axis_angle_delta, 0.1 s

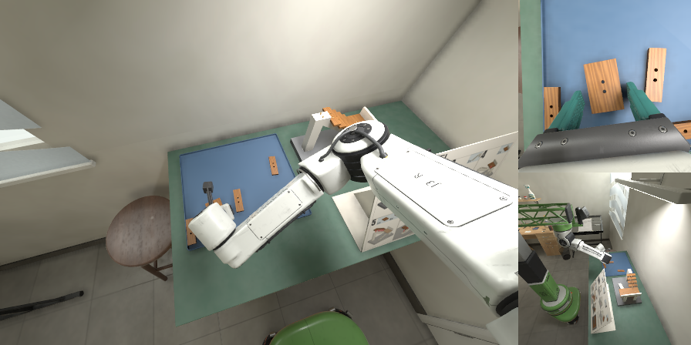R 716 257 22, 41 7 -91, 15 -99 0, 73. Base. Head -17 60. Camera 506 175 611, 48 -15 -87, -29 -96 0

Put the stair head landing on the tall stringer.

position: 0.0 0.0 0.0; gripper: 4.5
